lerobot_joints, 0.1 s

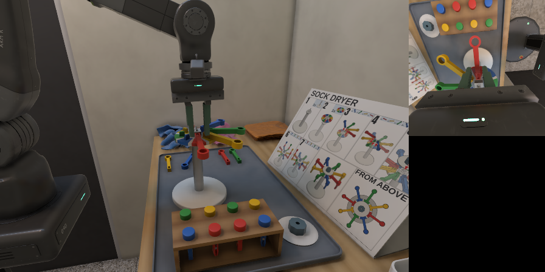R joints -1 26 87 0 66 91, 518 -59 225, 0 0 -100, -100 0 0, 25. Torso joints 473. Base. Camera 461 -539 396, 13 92 -36, 99 -16 -4
{"j1.pos": -0.9, "j2.pos": 26.4, "j3.pos": 87.5, "j4.pos": -0.3, "j5.pos": 66.0, "j6.pos": 90.8, "grip.pos": 22, "t1.pos": 472.9, "forward.pos": 0.0, "left.pos": 0.0, "turn_left.pos": 0.0}

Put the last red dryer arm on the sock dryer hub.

{"j1.pos": -4.5, "j2.pos": 26.3, "j3.pos": 83.9, "j4.pos": -0.3, "j5.pos": 69.7, "j6.pos": 94.5, "grip.pos": 22, "t1.pos": 472.9, "forward.pos": 0.0, "left.pos": 0.0, "turn_left.pos": 0.0}
